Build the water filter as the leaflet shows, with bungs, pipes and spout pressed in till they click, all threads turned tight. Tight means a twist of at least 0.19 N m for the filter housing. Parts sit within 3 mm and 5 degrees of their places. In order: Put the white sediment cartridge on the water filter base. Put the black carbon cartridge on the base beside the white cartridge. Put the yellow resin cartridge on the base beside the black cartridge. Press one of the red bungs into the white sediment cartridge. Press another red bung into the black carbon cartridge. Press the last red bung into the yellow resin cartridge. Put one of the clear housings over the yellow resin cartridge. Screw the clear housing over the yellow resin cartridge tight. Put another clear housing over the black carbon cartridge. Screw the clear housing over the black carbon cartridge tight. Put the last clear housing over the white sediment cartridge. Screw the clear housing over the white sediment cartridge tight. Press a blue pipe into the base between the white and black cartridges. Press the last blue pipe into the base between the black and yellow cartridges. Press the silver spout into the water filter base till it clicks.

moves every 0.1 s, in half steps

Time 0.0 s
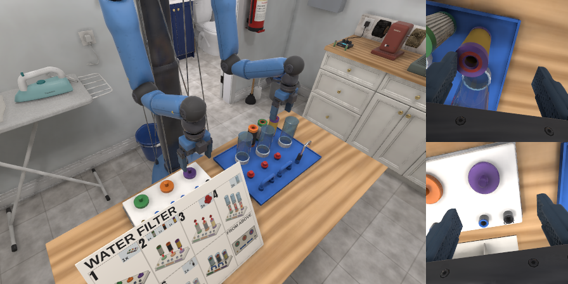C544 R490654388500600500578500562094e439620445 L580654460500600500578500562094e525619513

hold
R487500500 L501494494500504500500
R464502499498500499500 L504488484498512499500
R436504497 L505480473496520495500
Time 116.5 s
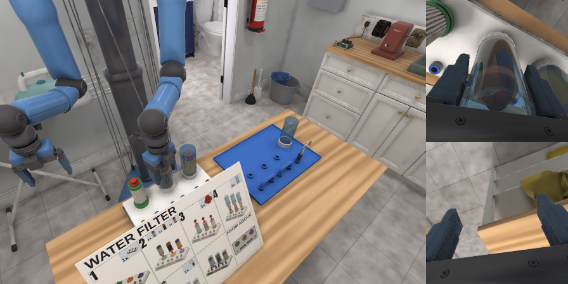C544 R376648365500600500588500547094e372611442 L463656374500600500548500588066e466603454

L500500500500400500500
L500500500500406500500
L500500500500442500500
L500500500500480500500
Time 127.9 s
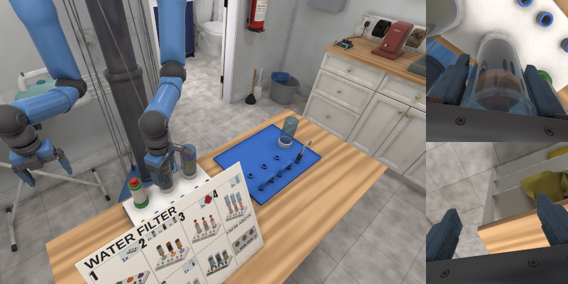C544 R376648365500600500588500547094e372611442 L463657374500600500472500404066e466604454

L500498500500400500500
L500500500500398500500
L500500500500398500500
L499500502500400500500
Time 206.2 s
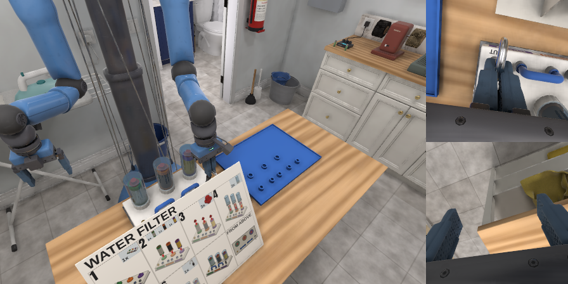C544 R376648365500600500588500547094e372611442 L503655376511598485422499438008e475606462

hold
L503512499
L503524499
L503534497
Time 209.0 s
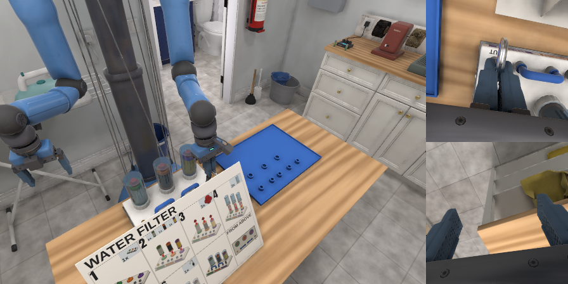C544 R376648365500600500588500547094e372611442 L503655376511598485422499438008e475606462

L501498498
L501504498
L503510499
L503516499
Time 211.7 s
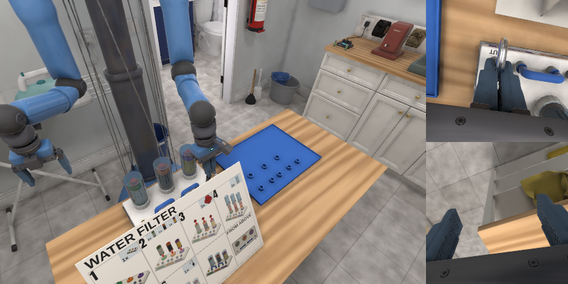C544 R376648365500600500588500547094e372611442 L502655376511598485422499438008e475606462

hold
L506510502
L504510499
hold
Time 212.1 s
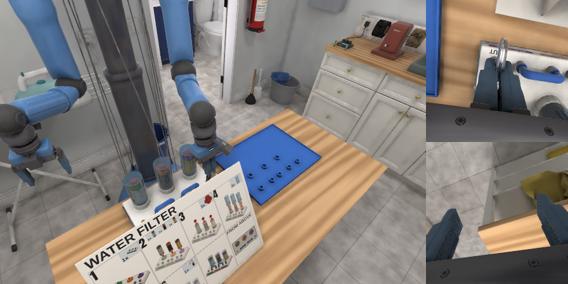C544 R376648365500600500588500547094e372611442 L502655376511598485422500438008e475606461

hold
L503508499
L502508501
hold
L502510501
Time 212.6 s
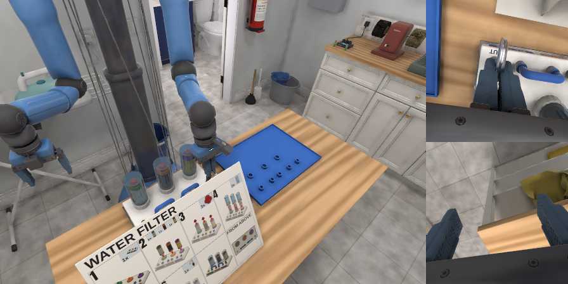C544 R376648365500600500588500547094e372611442 L502655376511598485422500438008e475606461

L501510503
L503508505
hold
L504508506
L504510508
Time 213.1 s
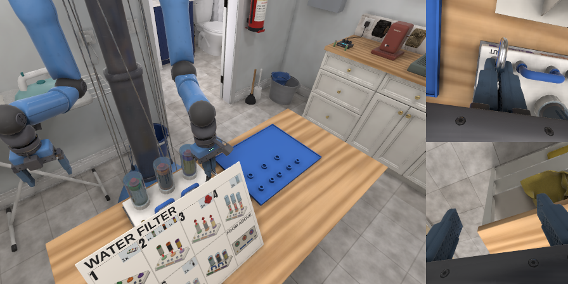C544 R376648365500600500588500547094e372611442 L502655376511598485421499438008e475606462

L506510508
L508508507
hold
L509510505
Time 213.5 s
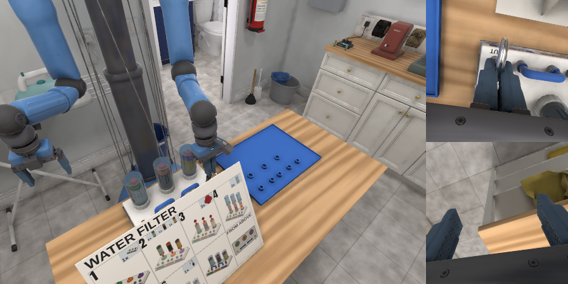C544 R376648365500600500588500547094e372611442 L503655377510598485421499438008e475606462

L510510501
hold
L509510499
L507510498
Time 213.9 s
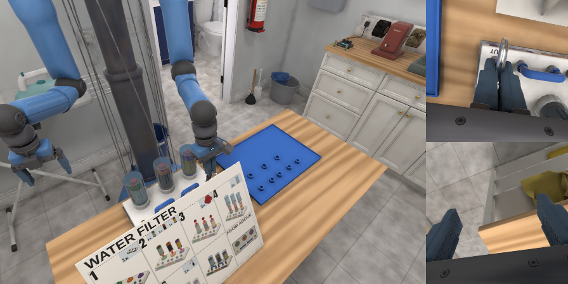C544 R376648365500600500588500547094e372611442 L503655377510598485421499438008e475606462

L504510499
L502510501
L499510502
L497508503502500501500
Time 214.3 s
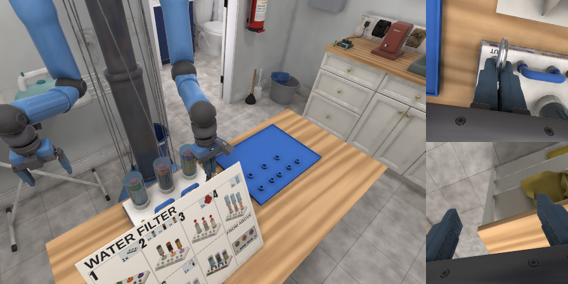C544 R376648365500600500588500547094e372611442 L503655377511598485422499438008e475606462

L496508505502498501500
L496508505
L499508504
L499508502
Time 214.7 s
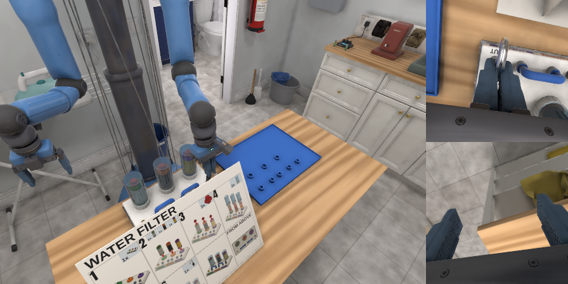C544 R376648365500600500588500547094e372611442 L502655377511598486422500437008e475606462

hold
hold
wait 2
L499508502501502503500
L497508501
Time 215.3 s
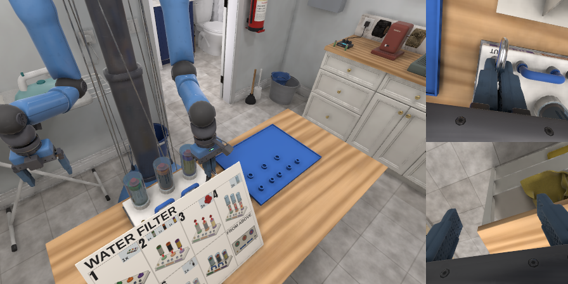C544 R376648365500600500588500547094e372611442 L502655377511598486422500437008e475606462

L496508499
hold
L494508498
L492508497
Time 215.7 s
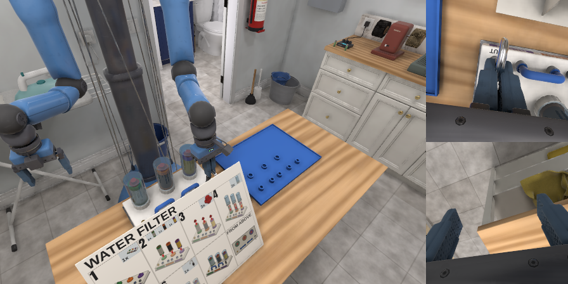C544 R376648365500600500588500547094e372611442 L502655376511598486422500438008e475606461

L492508499
L492508499
L490508499
L489508501
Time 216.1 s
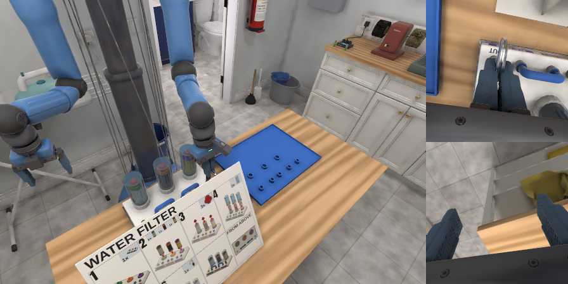C544 R376648365500600500588500547094e372611442 L502655376512598486422501438008e475606461

L489508502
L489508502
L488508504
L487508506
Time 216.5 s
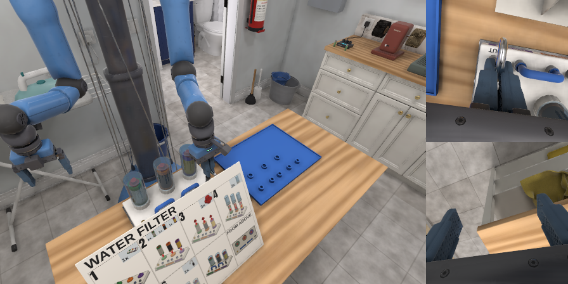C544 R376648365500600500588500547094e372611442 L501655376513598486422501437008e474606462

L489508507
L490508509
hold
L492510510
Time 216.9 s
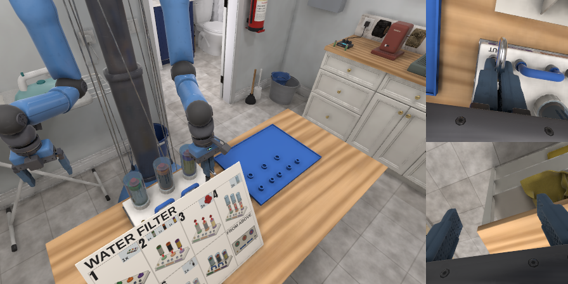C544 R376648365500600500588500547094e372611442 L501655377513598485422500438008e474607463

L494510513
hold
L497508509
L499510510
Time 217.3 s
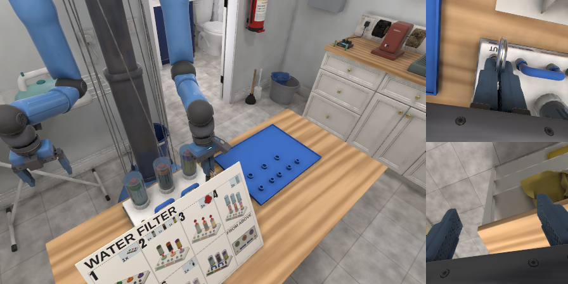C544 R376648365500600500588500547094e372611442 L501655377512598484422499438008e474607463

L499510508
L501510509
L504510508
L504510506
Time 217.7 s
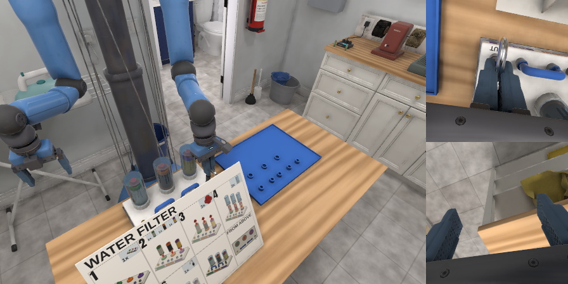C544 R376648365500600500588500547094e372611442 L502655378510598484422498438008e475607463

L504508506
L507510504
L508510503
L508508501
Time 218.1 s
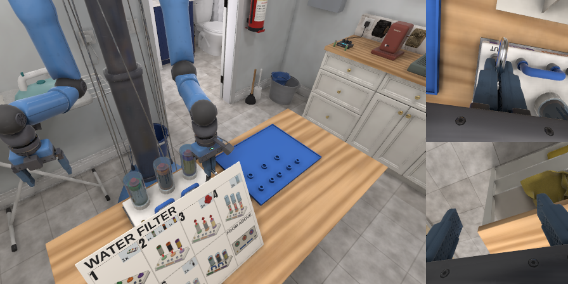C544 R376648365500600500588500547094e372611442 L502655377509599485422498438008e475606462

L509508499
L509508499
L509508497
L508508494
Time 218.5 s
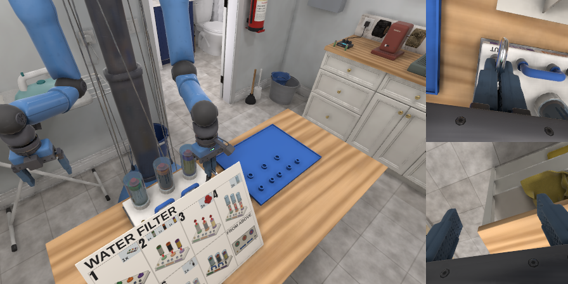C544 R376648365500600500588500547094e372611442 L503655377508599486422498438008e476606461

L506508494
L506508494
L505508491
L503508491
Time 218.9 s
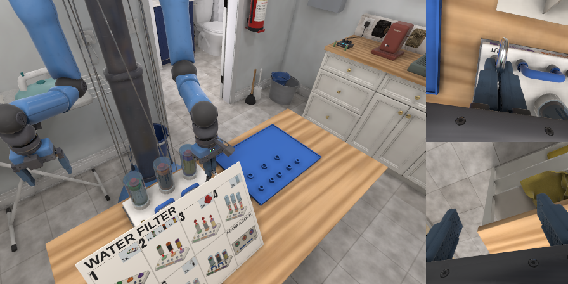C544 R376648365500600500588500547094e372611442 L503655377509599487422499437008e476605460

L503508491
L503508492
L502508494
L499506497
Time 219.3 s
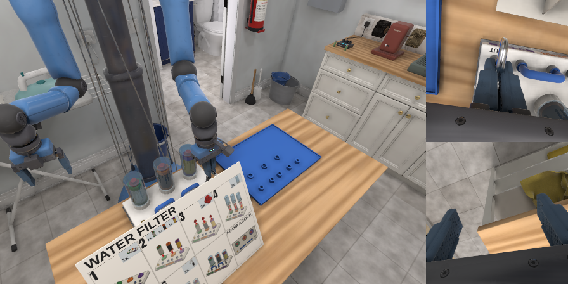C544 R376648365500600500588500547094e372611442 L502655377510599487422500438008e475605460

L498508499498498499500
L497508501498498499500
L499508504
L499506504
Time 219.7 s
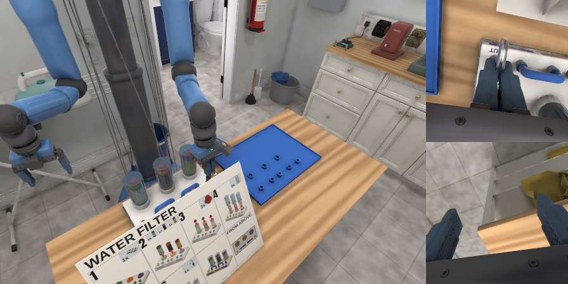C544 R376648365500600500588500547094e372611442 L502655377511598487422500437008e475606461

L501508511500502500500
L504508512
L504508508
hold
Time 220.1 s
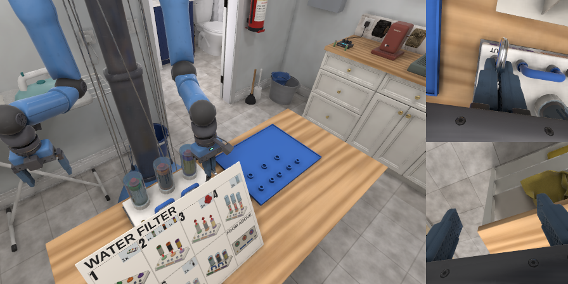C544 R376648365500600500588500547094e372611442 L502655377510598485422499438008e475606462

L504510506
hold
L503508503
hold
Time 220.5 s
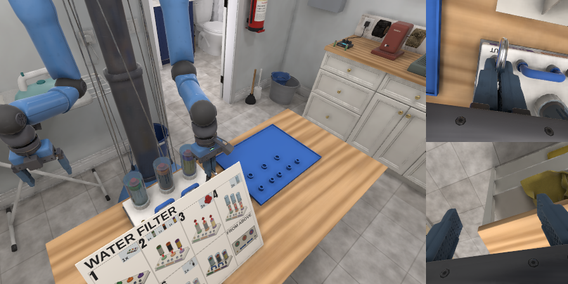C544 R376648365500600500588500547094e372611442 L502655377510598485422498438008e475606462

L504510501503500499500
L502510501
L500508500
L501508498
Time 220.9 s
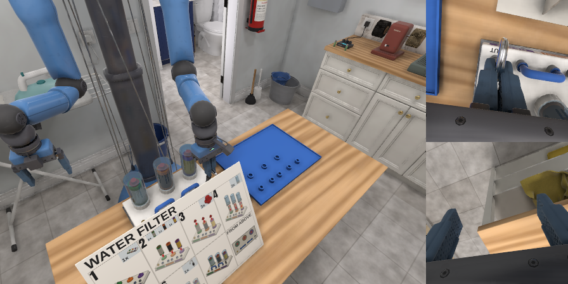C544 R376648365500600500588500547094e372611442 L502655377510598486422499437008e475606461

L499508497
L497508497
L495508496
L495508496
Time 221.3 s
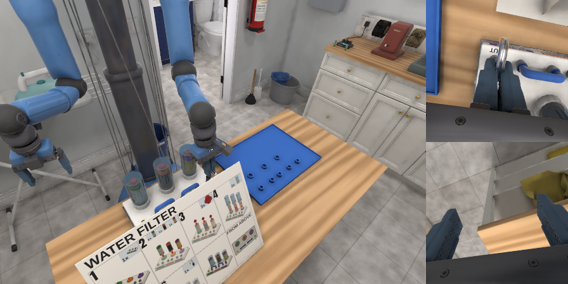C544 R376648365500600500588500547094e372611442 L502655377511599487422500437008e475606461

L493508496
L492508497
L492508499
L490508499
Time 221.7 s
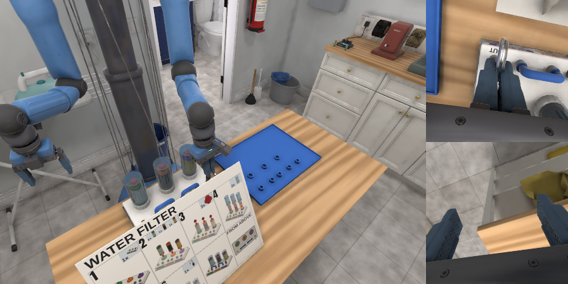C544 R376648365500600500588500547094e372611442 L502655377512598487422501437008e475606461

L488508498
L487508500
L487506502
L487508502
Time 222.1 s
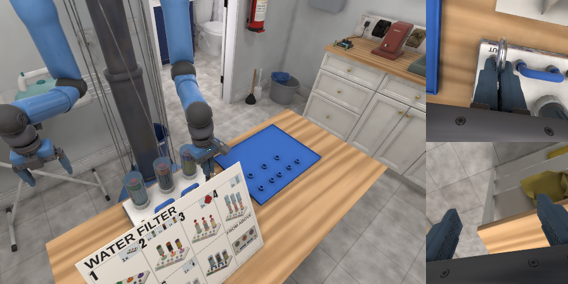C544 R376648365500600500588500547094e372611442 L501655377513598486422502437008e474606462

L486508504
L487508506
L487508508
L489508507
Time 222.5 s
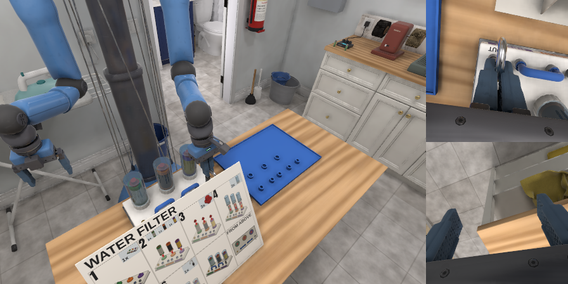C544 R376648365500600500588500547094e372611442 L501655377514598485422501437008e474607463

L492508506
L494508506504502508500
L496510505
L499508504503502505500
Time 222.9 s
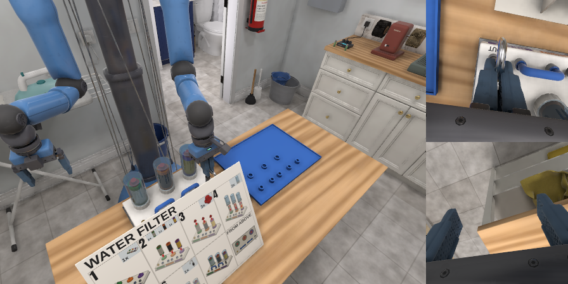C544 R376648365500600500588500547094e372611442 L501655377512598485422500438008e474606462

L499508504
L499510504503502503500
hold
L498508506
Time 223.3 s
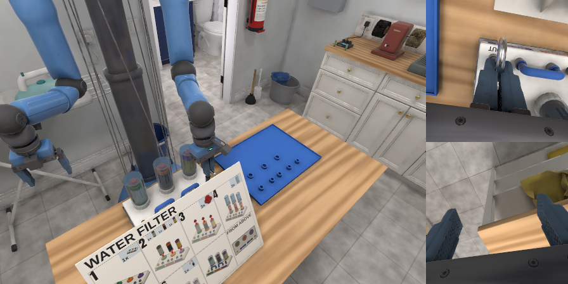C544 R376648365500600500588500547094e372611442 L501655377511598485421500439008e475606462

L497508508
L497510509
hold
L499508510
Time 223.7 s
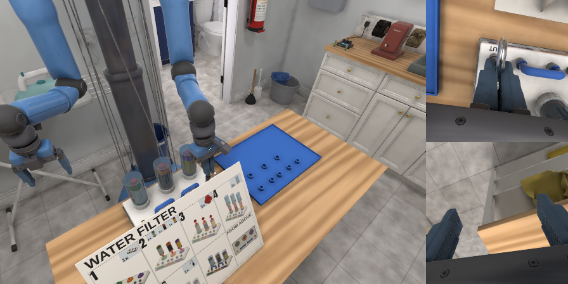C544 R376648365500600500588500547094e372611442 L501655377511598485421499439008e474606463

L499508510
L499510510
L499510510
L501510511
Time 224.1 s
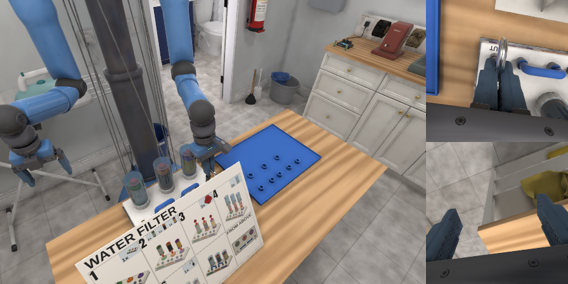C544 R376648365500600500588500547094e372611442 L501655378510598484421499439008e474607463

L502510511
L502510511
L502510511504500499500
L504510512
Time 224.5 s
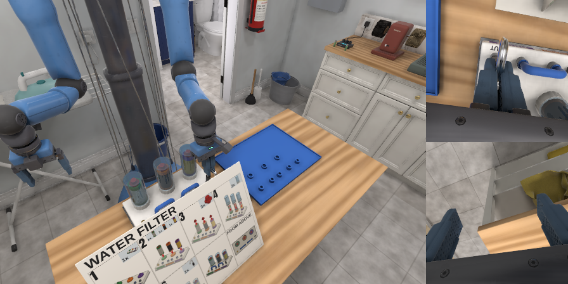C544 R376648365500600500588500547094e372611442 L502655378510598484421498439008e475607464

L507510511
L508510509
L510510508
hold
